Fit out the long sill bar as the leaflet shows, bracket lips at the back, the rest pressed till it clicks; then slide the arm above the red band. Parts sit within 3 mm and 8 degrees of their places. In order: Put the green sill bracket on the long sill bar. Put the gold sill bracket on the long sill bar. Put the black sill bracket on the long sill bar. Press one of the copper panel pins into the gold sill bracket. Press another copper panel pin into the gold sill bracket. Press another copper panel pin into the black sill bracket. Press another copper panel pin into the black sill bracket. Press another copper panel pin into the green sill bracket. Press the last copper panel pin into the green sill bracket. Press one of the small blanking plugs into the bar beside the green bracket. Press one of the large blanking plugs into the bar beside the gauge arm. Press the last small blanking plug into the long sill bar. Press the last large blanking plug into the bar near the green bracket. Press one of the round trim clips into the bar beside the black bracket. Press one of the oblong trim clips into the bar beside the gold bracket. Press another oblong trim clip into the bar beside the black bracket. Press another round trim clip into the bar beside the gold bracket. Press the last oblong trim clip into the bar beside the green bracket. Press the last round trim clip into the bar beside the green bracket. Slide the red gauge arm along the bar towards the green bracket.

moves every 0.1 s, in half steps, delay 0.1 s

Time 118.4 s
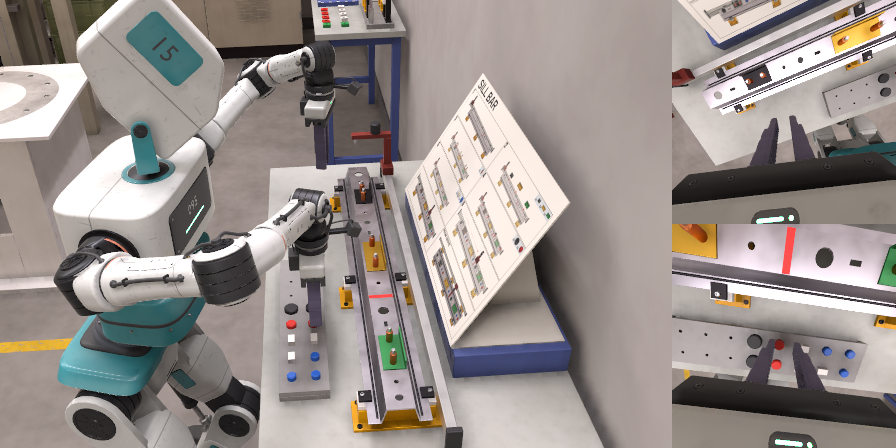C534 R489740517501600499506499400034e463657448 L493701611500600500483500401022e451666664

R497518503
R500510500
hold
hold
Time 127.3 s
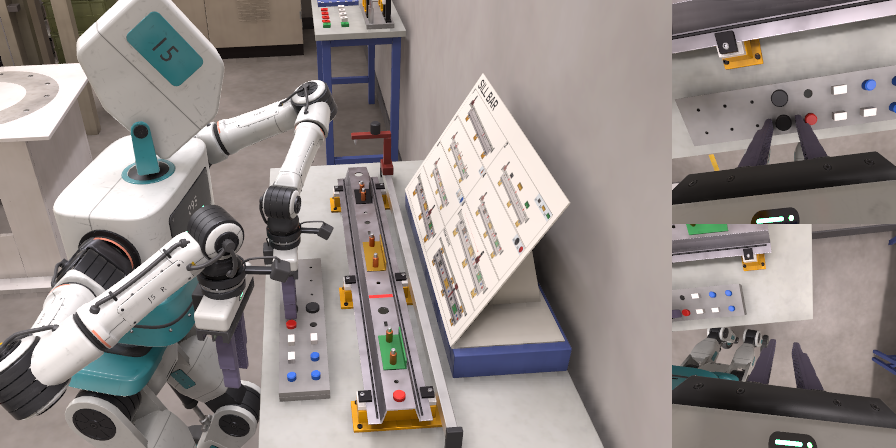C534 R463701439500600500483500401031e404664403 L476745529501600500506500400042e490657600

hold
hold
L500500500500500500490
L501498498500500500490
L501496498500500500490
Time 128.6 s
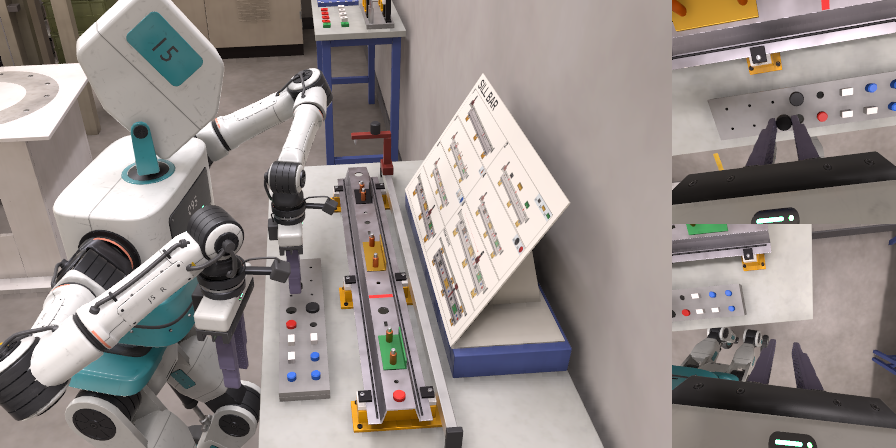C534 R463701439500600500483500401031e404664403 L479735540501600500506500400029e487654614

L534478602e460512603
L533480604e453516598
L533480604502498501500e447520590
L534480602e445526583
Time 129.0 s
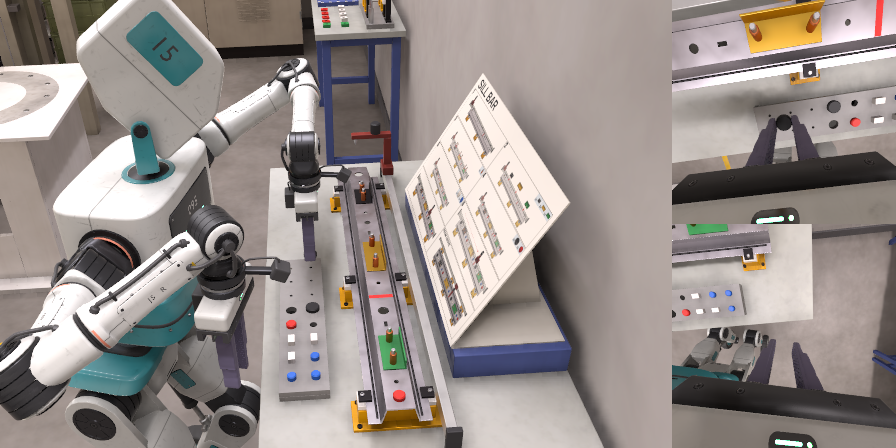C534 R463701439500600500483500401031e404664403 L486730562501600499506499400029e478657637

L534482602e444528574
L535482604e443528565
L535482604e444528555
L535484604e447528546
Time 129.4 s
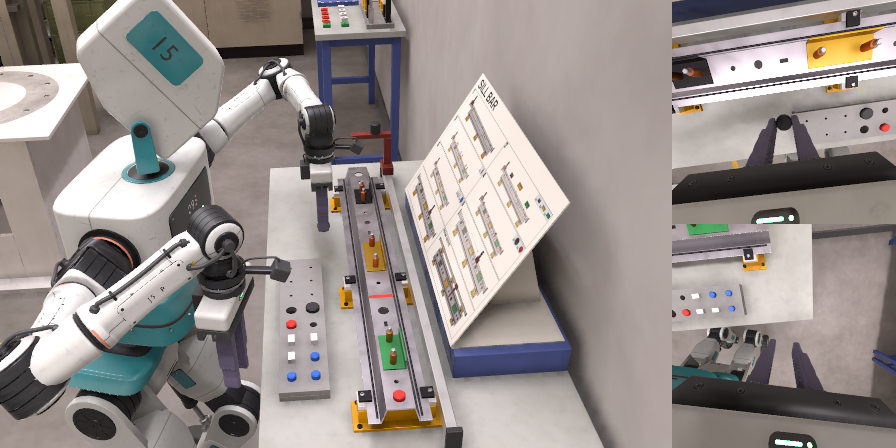C534 R463701439500600500483500401031e404664403 L494725585500600499507499400029e464663655

L535484604
L535484604
L537484605
L537486605
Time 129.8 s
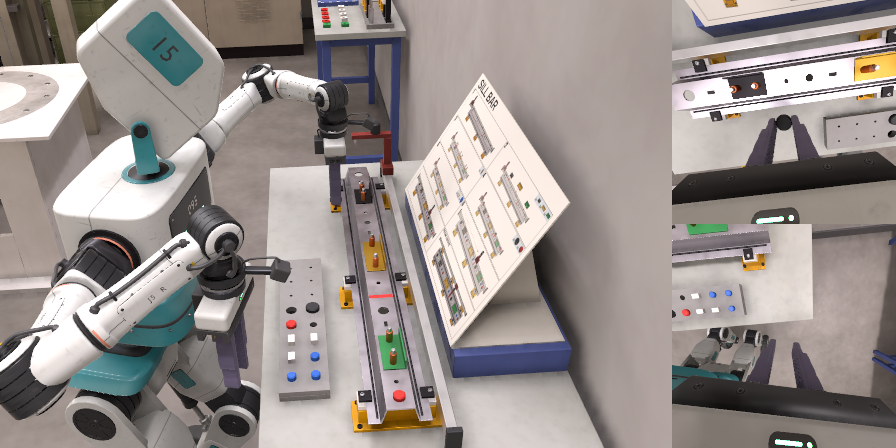C534 R463701439500600500483500401031e404664403 L501722608500600499507499400029e453670664

L537486605
L537488605
L534490600
L532492595
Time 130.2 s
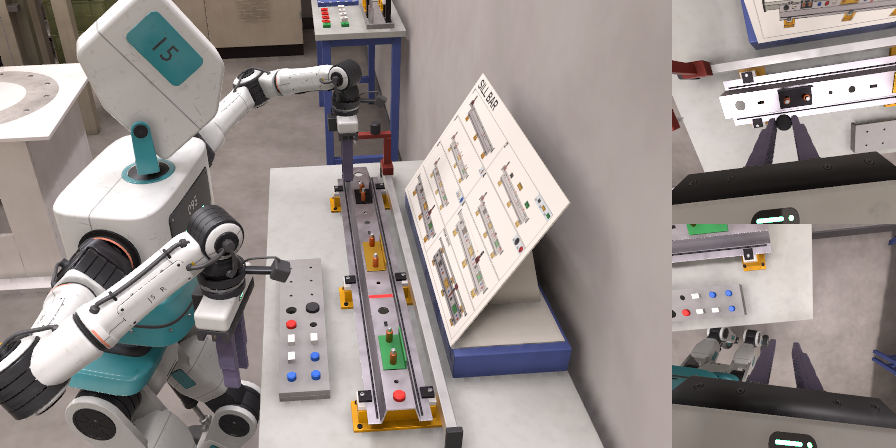C534 R463701439500600500483500401031e404664403 L508719631500600499507499400029e447675668

L528496581
L524502563
L517506539
L509510518
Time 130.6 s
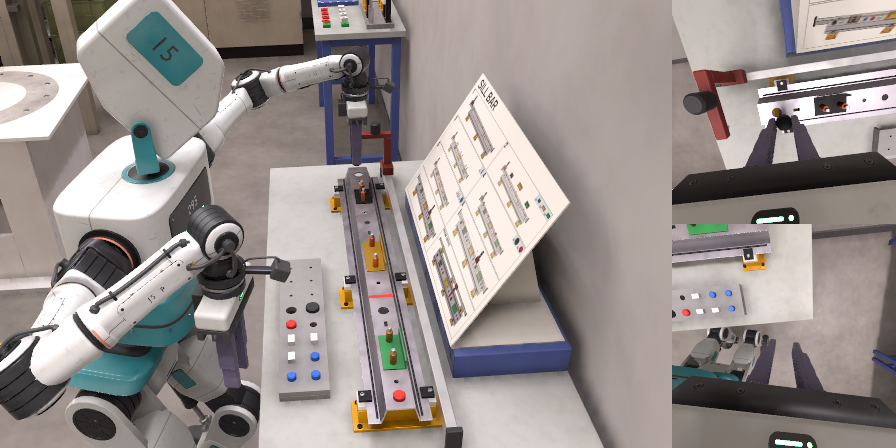C534 R463701439500600500483500401031e404664403 L514718649500600499507499400029e446676668

L503508505
hold
hold
hold
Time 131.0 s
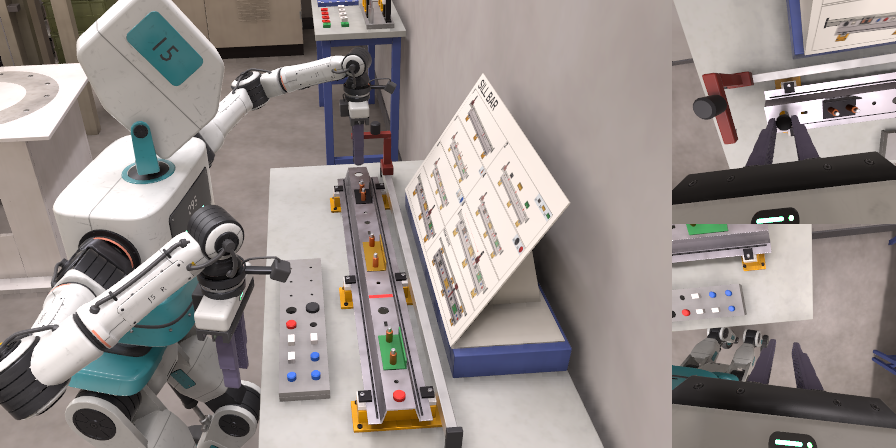C534 R463701439500600500483500401031e404664403 L515720651500600500507500400029e445676668

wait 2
L502518501
L502536501499502502500
L500536500
L498528499
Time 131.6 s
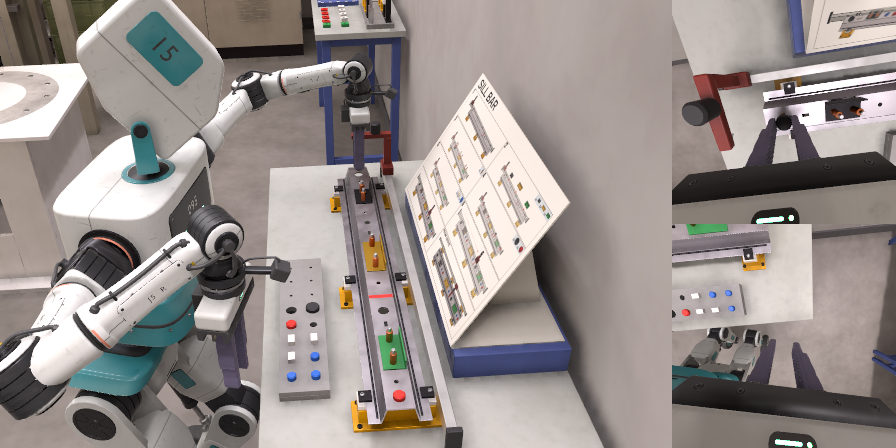C534 R463701439500600500483500401031e404664403 L515724651499600500506500400029e445677669

L500522500
L500520500
L500522500
L502524501
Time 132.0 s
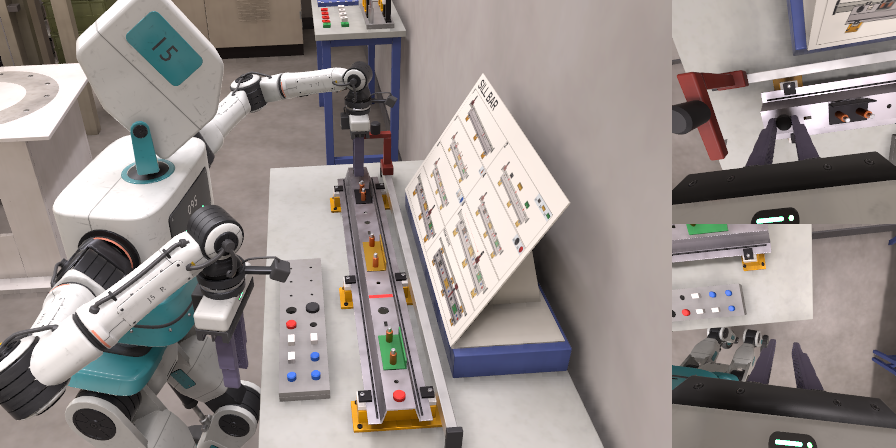C534 R463701439500600500483500401031e404664403 L515729651500600500506500400029e444678669

L500524500
L500524500
L502508501
L502492501e503492497
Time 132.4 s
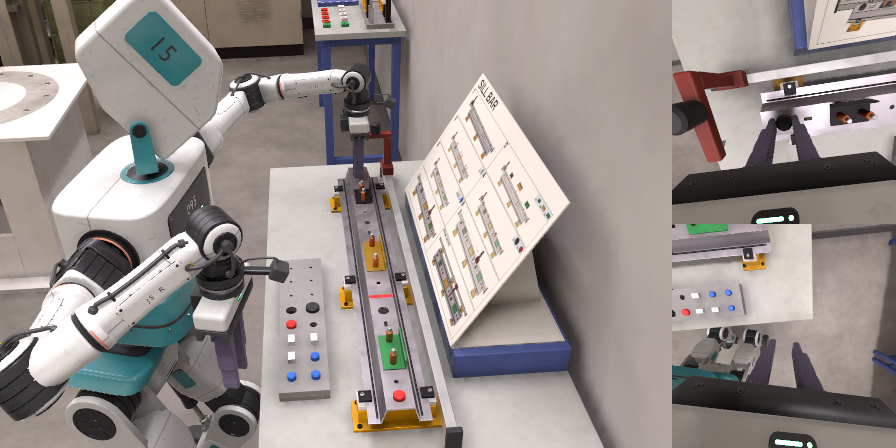C534 R462701438500600500483500401031e404664403 L515730651500600500506500400029e444679669

L502490501e501488498
L503488499
hold
hold
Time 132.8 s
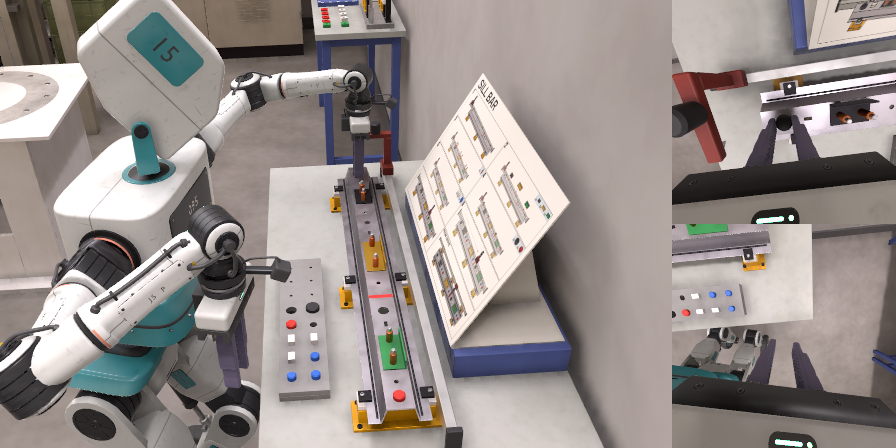C534 R463701439500600500483500401031e404664403 L515730651499600500506500400029e444677669

L503488499501500498510
hold
hold
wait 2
L497500501
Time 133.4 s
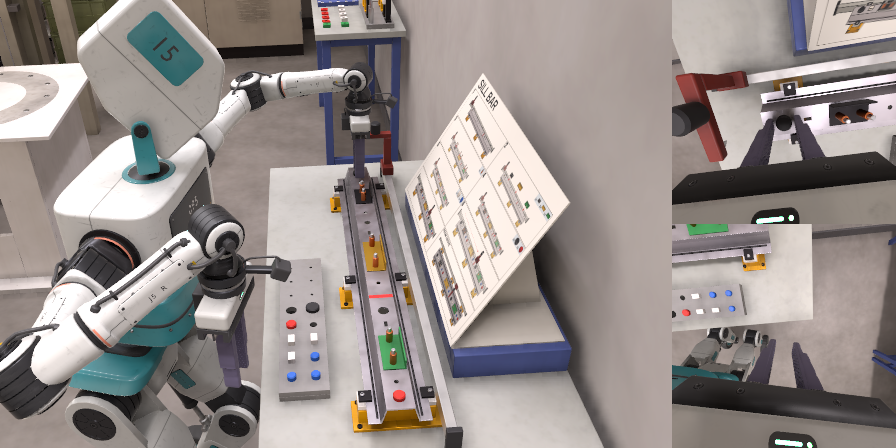C534 R463701439500600500483500401031e404664403 L515728651500600500506500400039e444677669

L497502501
L496490499
L492480491
L482482471
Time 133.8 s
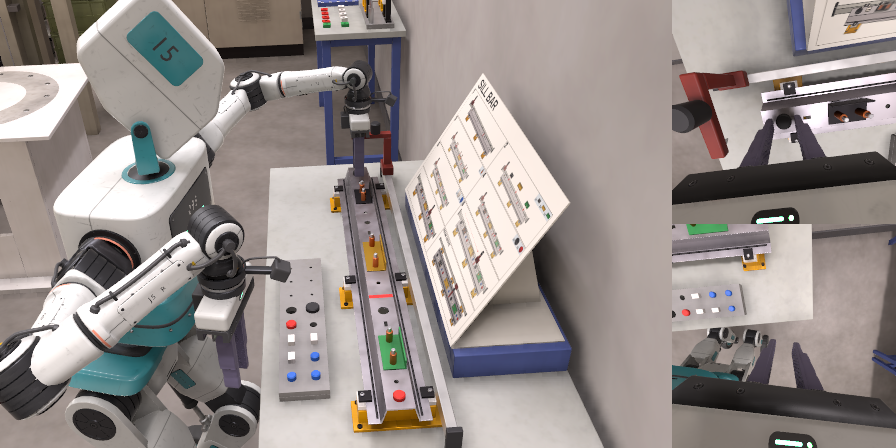C534 R463701439500600500483500401031e404664403 L515727651500600500506500400039e444677669

L469488448
L459494427
L453500413
L451506406
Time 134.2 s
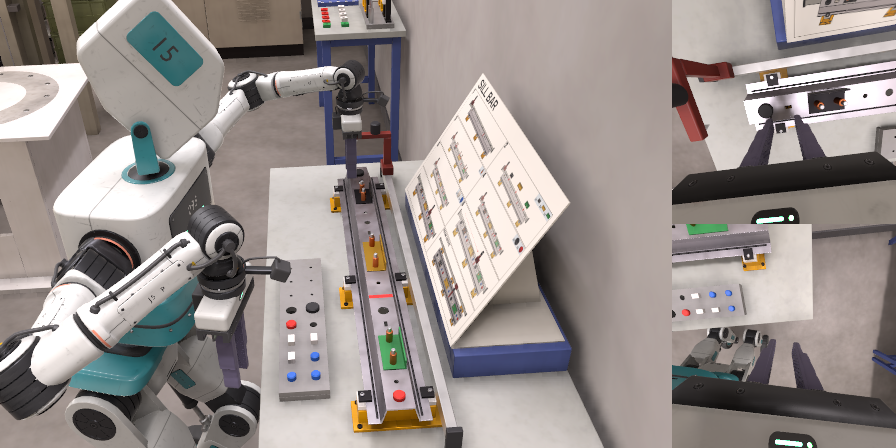C534 R463701439500600500483500401031e404664403 L509724640500600500506500400039e443677670

L452508402
L455508401
L455510399
L458512398e539472479
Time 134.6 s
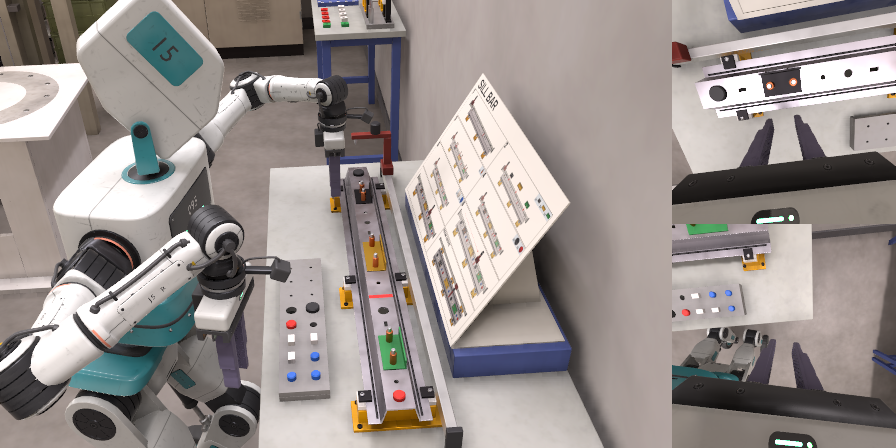C534 R463701439500600500483500401031e404664403 L498726619500600501506501400039e445676669

L462512397e547464471
L465510396e554460465
L465512396
L467512394
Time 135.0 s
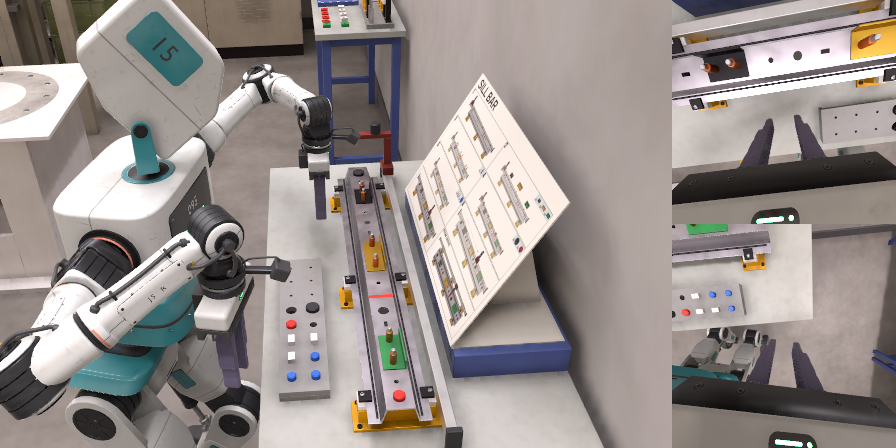C534 R463701439500600500483500401031e404664403 L490728596500600501506501400039e456668662

L470514393
L472514392e569460419
L477514391e565462410
L479514392e560470402
